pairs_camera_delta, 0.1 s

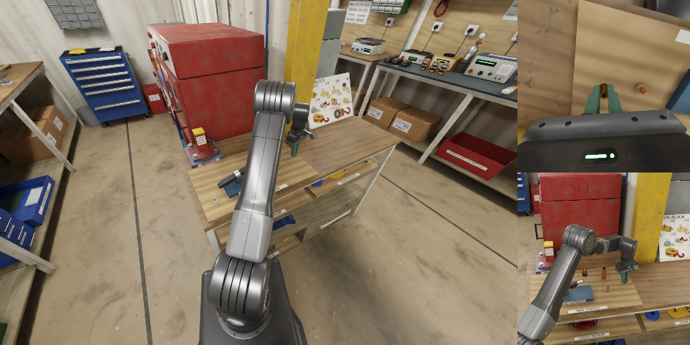R 182 -100 971, 0 73 69, -69 49 -52, 12. Camera 1524, 0 -73 -69

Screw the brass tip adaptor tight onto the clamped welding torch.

position x=-26 y=-19 z=-39 rotation rx=-0.1 ry=-15.4 rz=-14.4 grip=-12
